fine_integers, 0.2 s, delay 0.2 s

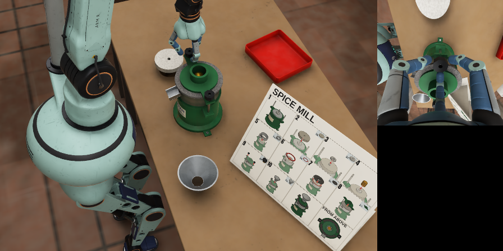R 297 88 207, 0 0 -100, 89 -45 0, 39, tips 0 -28 146, 23 14 147, -23 14 147. Base. Camera -63 -894 1275, 20 54 -82, 94 -34 0
29720,8767,20730,26730,16493,39,3854,0,-2755,14630,2342,1397,14664,-2331,1359,14654,0,0,0

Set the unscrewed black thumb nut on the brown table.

29601,8900,20745,31168,3891,39,3861,0,-2700,14628,2306,1421,14658,-2339,1369,14649,-13,7,0
